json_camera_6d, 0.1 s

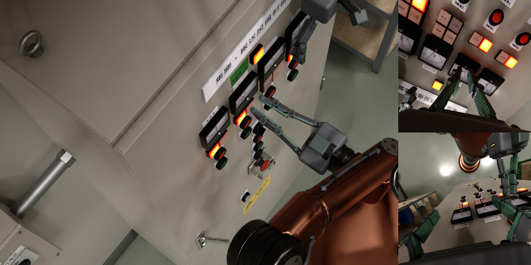R 248 -202 1277, 9 35 93, -62 75 -23, 138. L 137 -52 1332, -78 -56 29, -57 82 4, 18. Camera 2925, -9 -35 -93
{"right": {"position": [0.248, -0.202, 1.277], "rotation": [0.778, 0.559, -0.288, -0.622, 0.750, -0.225], "gripper": 0.138}, "left": {"position": [0.137, -0.052, 1.332], "rotation": [0.253, 0.136, 0.958, -0.574, 0.818, 0.036], "gripper": 0.018}}

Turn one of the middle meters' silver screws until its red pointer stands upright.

{"right": {"position": [0.248, -0.202, 1.277], "rotation": [0.778, 0.558, -0.288, -0.622, 0.750, -0.225], "gripper": 0.138}, "left": {"position": [0.123, -0.059, 1.344], "rotation": [0.316, 0.051, 0.947, -0.543, 0.828, 0.136], "gripper": 0.018}}
